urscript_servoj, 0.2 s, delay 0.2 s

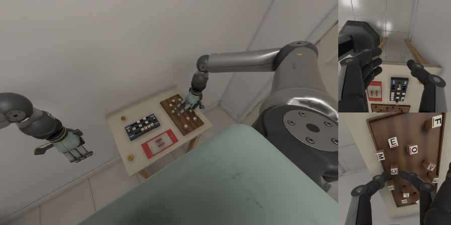R joints 83 70 -105 105 -67 -6 42, 440 -401 864, 0 5 -100, 14 99 5, 21, tips 0 -20 145, 23 102 129, 0 18 146, -23 102 129. L joints 102 40 -115 114 -71 2 -19, 471 199 949, 0 0 -100, 100 0 0, 52, tips 0 35 145, 23 -34 147, 0 -34 147, -23 -34 147. Torso joints 791. Base. Head -31 56. Camera 116 -38 1505, 48 -29 -83, -52 -85 0
servoj([1.4403, 1.2295, -1.8349, 1.8338, -1.1749, -0.0996, 0.7255]) # right
rq_move(213) # right
set_thumb([0.000, -0.020, 0.145]) # right
set_index([0.023, 0.102, 0.129]) # right
set_middle([0.000, 0.018, 0.146]) # right
set_ring([-0.023, 0.102, 0.129]) # right
servoj([1.7874, 0.7035, -2.0124, 1.9827, -1.2317, 0.0337, -0.3266]) # left
rq_move(150) # left
set_thumb([0.000, 0.035, 0.145]) # left
set_index([0.023, -0.034, 0.147]) # left
set_middle([0.000, -0.034, 0.147]) # left
set_ring([-0.023, -0.034, 0.147]) # left
set_torso([0.791])
set_base([0.000, 0.000, 0.0000])
set_head([-0.5479, 0.9724])

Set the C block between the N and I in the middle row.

servoj([1.4007, 1.2117, -1.8446, 1.8040, -1.1307, -0.1137, 0.7091]) # right
servoj([1.7876, 0.7038, -2.0124, 1.9836, -1.2317, 0.0335, -0.3261]) # left
rq_move(151) # left
set_index([0.023, -0.034, 0.146]) # left
set_middle([0.000, -0.034, 0.146]) # left
set_ring([-0.023, -0.034, 0.146]) # left
set_base([0.000, 0.000, 0.0004])
